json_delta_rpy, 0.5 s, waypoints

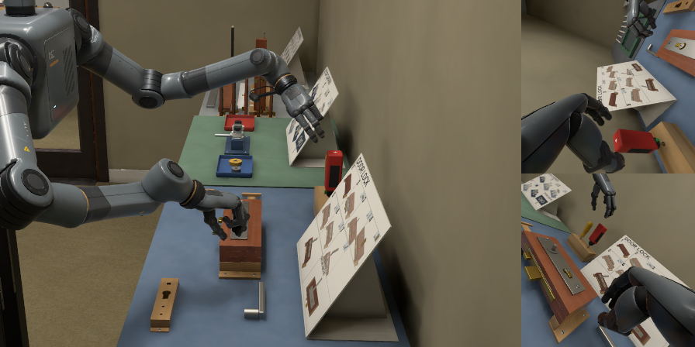R 514 -95 136, 25 12 -96, 86 42 28, 16, tips 17 31 124, 25 63 125, 6 63 125, -13 40 66. L 718 235 272, 57 -3 -82, -18 97 -16, 61, tips 17 -8 124, 27 -85 125, 6 -86 124, -13 -40 67. Base. Camera 586 -1481 826, 0 93 -37, 100 1 3

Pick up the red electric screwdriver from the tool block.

{"right": {"position": {"x": 0.4, "y": 0.2, "z": -0.2}, "grip": 0.17, "thumb": {"thumb_x": 0.1, "thumb_y": -0.2, "thumb_z": 0.0}, "index": {"index_x": -0.4, "index_y": 0.2, "index_z": 0.0}, "ring": {"ring_x": 0.0, "ring_y": 0.0, "ring_z": 0.1}}, "left": {"position": {"x": 54.8, "y": -18.4, "z": -15.0}, "rotation": {"roll": 11.0, "pitch": -8.8, "yaw": -10.6}, "grip": 0.64, "thumb": {"thumb_x": 0.0, "thumb_y": -0.3, "thumb_z": 0.0}, "index": {"index_x": 0.2, "index_y": -1.5, "index_z": -0.1}, "middle": {"middle_x": 0.0, "middle_y": -0.6, "middle_z": -0.1}, "ring": {"ring_x": 0.0, "ring_y": 0.1, "ring_z": 0.0}}}
